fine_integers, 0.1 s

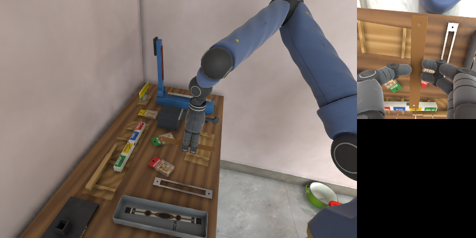R 499 -508 127, 1 1 -100, 39 92 2, 20, tips 0 -22 158, 15 20 160, -15 20 160. Base. Camera 683 -2 679, -19 -76 -62, -98 18 7
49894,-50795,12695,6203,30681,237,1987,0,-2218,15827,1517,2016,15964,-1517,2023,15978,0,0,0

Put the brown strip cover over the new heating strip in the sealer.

48432,-56183,12603,6227,30700,-29,503,0,-1976,15713,1517,1795,15887,-1517,1837,15899,-4,-2,-1
